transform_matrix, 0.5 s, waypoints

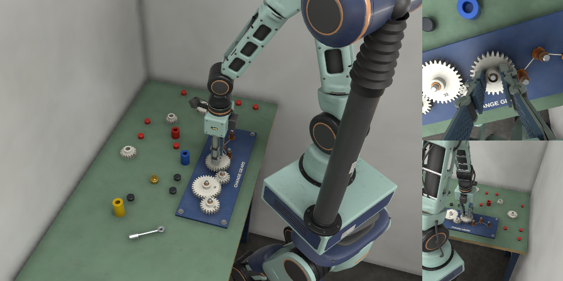R 299 161 60, 1 0 -100, 60 -80 1, 24. Camera -399 715 992, 57 -43 -70, -59 -81 2
matrix: 0.802 0.598 0.014 0.299 0.598 -0.802 0.001 0.161 0.012 0.007 -1.000 0.060; gripper: 0.024

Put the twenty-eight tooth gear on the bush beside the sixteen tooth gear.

matrix: 0.801 0.598 0.015 0.299 0.598 -0.801 0.002 0.161 0.013 0.008 -1.000 0.047; gripper: 0.000
